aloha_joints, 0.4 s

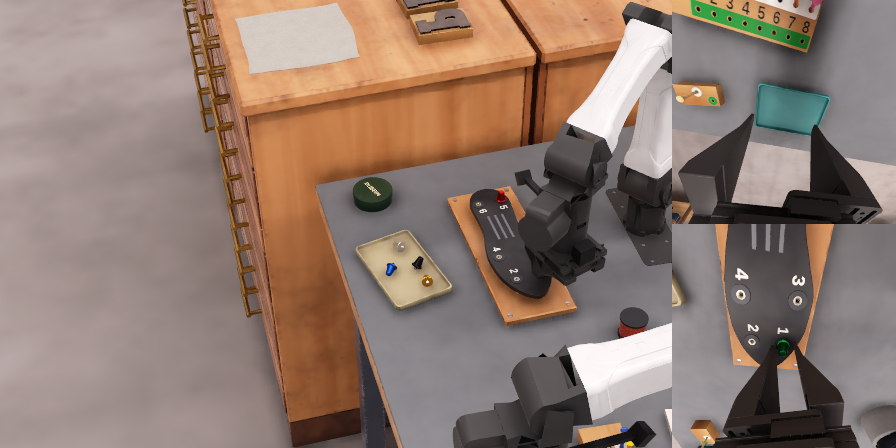R joints 39 -2 123 59 92 -72, 274 -187 830, 1 -3 -100, -93 -36 0, 25. L joints -1 24 78 77 88 2, 396 295 889, 1 -4 -100, -4 100 -4, 75. Camera 725 1032 2048, -8 -75 -66, -99 16 -6
[-0.009, 0.417, 1.368, 1.352, 1.531, 0.033, 1.00, 0.681, -0.030, 2.146, 1.032, 1.599, -1.255, 0.33]

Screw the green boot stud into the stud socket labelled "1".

[-0.009, 0.417, 1.368, 1.352, 1.531, 0.033, 1.00, 0.674, -0.140, 2.242, 1.048, 1.596, -1.929, 0.03]
